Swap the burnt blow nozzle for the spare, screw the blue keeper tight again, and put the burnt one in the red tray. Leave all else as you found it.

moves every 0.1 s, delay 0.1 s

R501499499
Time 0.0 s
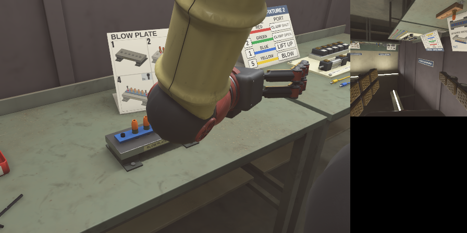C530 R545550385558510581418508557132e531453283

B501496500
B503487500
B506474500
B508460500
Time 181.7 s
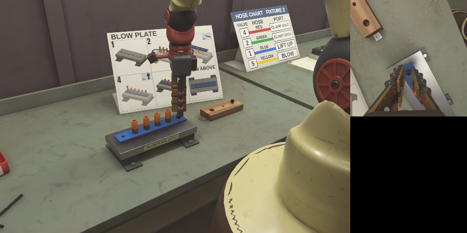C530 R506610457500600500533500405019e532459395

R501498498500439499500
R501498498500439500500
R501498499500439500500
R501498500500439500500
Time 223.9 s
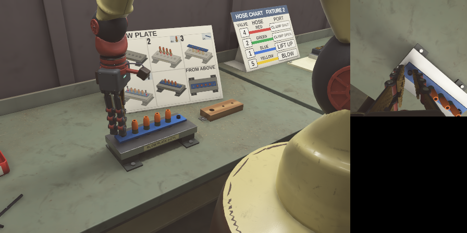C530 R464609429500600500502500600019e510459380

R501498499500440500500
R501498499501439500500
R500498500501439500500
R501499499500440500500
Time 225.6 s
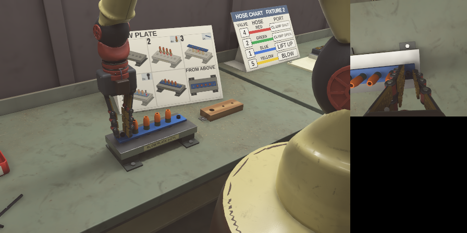C530 R465612429500600500414500449019e510460382

hold
R501498499
hold
hold
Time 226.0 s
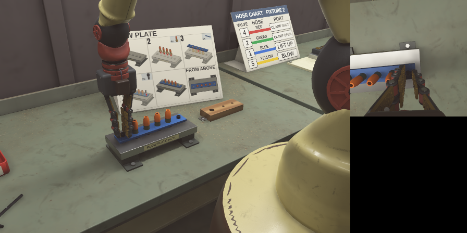C530 R465612430500600500414500449011e510460382

hold
hold
hold
hold
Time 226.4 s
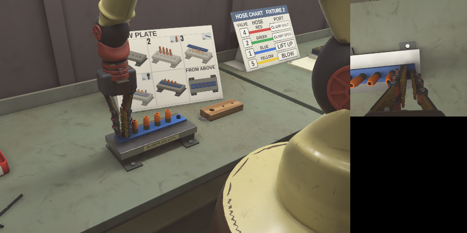C530 R465612430500600500414500449010e510460382

R500498499500504500500
R500498499500523500500
R500498499500544501500
R501498500500557501500
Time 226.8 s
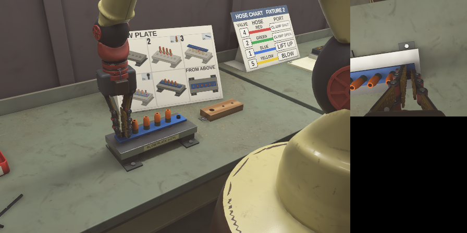C530 R465612430500600500405500467009e510460382

R501498500500560501500
R501498499500560501500
R501498499500559501500
R501498499500559501500
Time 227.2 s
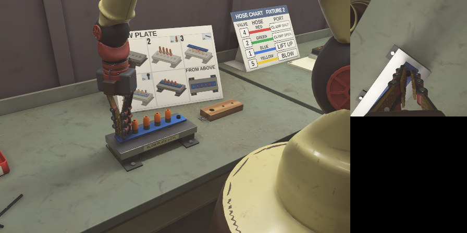C530 R465613430500600500412500548009e510460382

R501498499499559500500
R501498499499559500500
R501498499500560501500
R501498498500560501500
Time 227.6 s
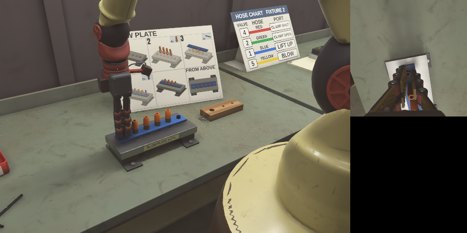C530 R466613430500600500477500597009e510460382

R501498498500559501500
R501498498499559500500
R501498498499559500500
R500499498499560501500
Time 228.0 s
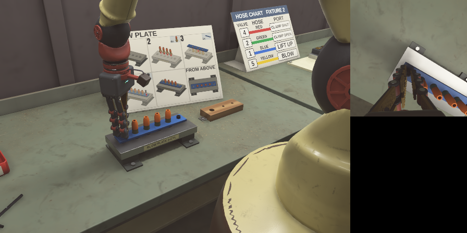C530 R466613430500600500557499582009e510460382

R500499498500560501500
R500498498500559501500
R500498498500559501500
R500498498500559501500
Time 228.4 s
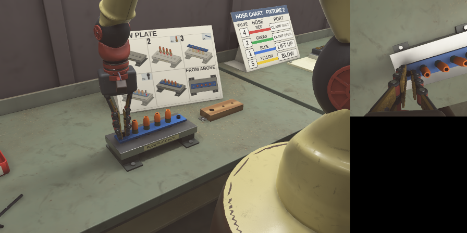C530 R466613430500600500599500513009e510460382

R500499498500560501500
R500499499500560501500
R500499499500559501500
R500499499500559501500
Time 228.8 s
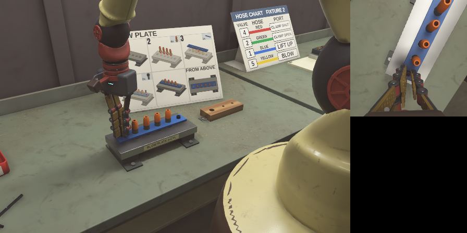C530 R466613430501600500576500435009e510460382

R500499499500559501500
R500499499500560501500
R500499499500560501500
R500499499500559501500
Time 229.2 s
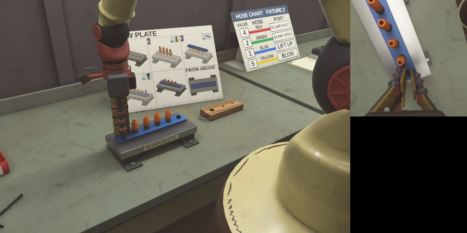C530 R466613429501600500502500400009e510461382

R500499499500555501500
R500498499500536501500
R500498499500515500500
hold
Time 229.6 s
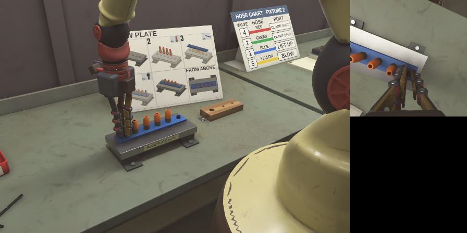C530 R466613429500600500443500418009e510461382

hold
R501498499500500501514
R501498499500500501510e495501505
Re494501504
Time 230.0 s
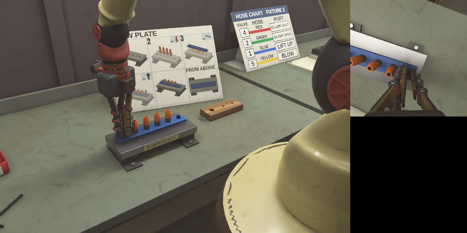C530 R466613429500600500442500418009e510460382

hold
hold
hold
hold
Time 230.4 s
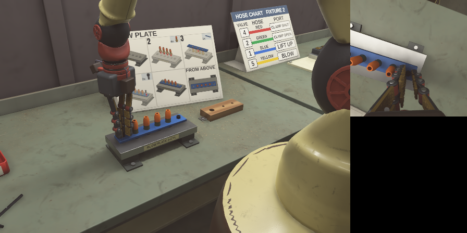C530 R465613429500600500442500418020e509460382

R500499500
R500498500500499500500
R501494499500494500500
R501489499500488500500
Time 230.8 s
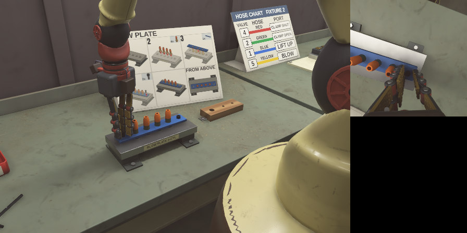C530 R465613429500600500443500418019e510460382

R500490498500485500500
R498493497500481500500
R498497497500467500500
R499498499500451500500
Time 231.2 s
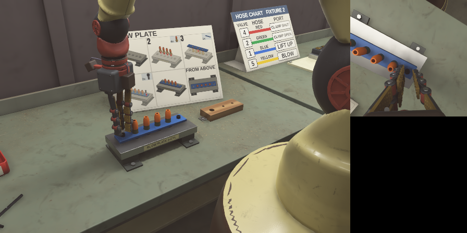C530 R465610429500600500465500406019e510458381

R501499499500442499500
R502499499500439500500
R501498500500439500500
R502498500500440500500
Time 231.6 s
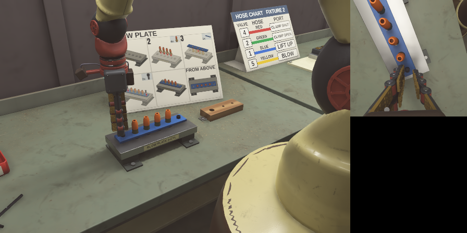C530 R465610429500600500544500410019e510458381

R501498500500440500500
R501499499500439500500
R501499500501439500500
R501499500501439500500
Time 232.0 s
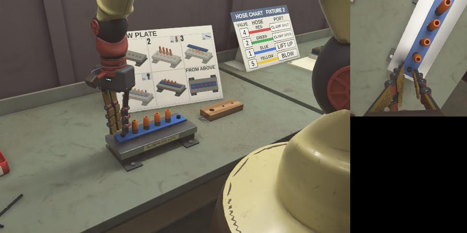C530 R465610429500600500597500474019e510458381

R501498500500440500500
R501498499500440499500
R501498500500440499500
R501499500500439500500
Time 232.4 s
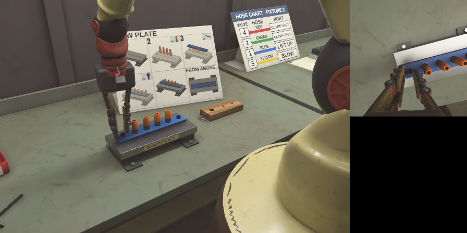C530 R465610429500600500583500555019e510458381

R501499500500439500500
R501499499500439500500
R500498499501440500500
R500498499501440500500
